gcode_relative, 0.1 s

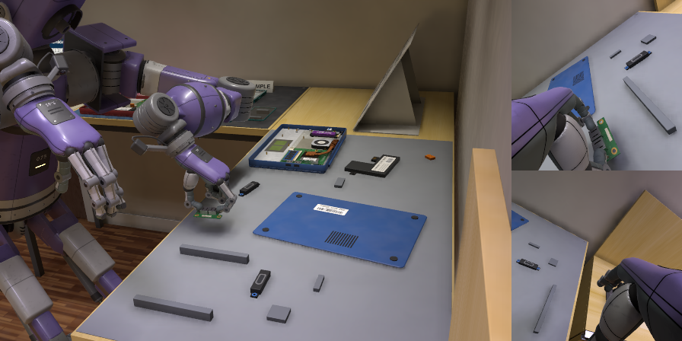R 514 -215 219, 0 0 -100, 100 0 0, 96, tips 15 -12 123, 21 106 124, 4 106 125, -13 107 122. L 471 83 39, 0 0 -100, -96 -29 0, 18, tips 18 -24 107, 18 -68 108, 6 -45 63, -10 -43 56. Base. Camera 1077 -596 514, -54 75 -39, 82 57 -5

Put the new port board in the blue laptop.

T2 G91 G1 X0.4 Y17.3 Z2.3 A0.0 B0.0 C0.0 S2.2
